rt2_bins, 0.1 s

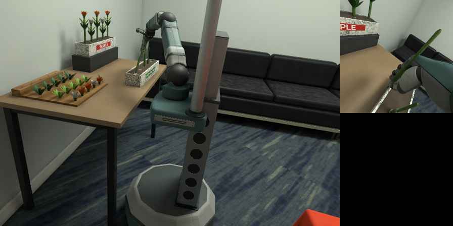R 424 -646 930, 25 0 -97, 18 -98 5, 5, tips 15 34 124, 24 53 126, 6 54 126. Base. Camera -68 1117 1281, 11 -90 -43, -98 -18 11

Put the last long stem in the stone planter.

0 118 118 123 127 128 123 255 128 128 128 128 128 128 128 128 128 128 128 128
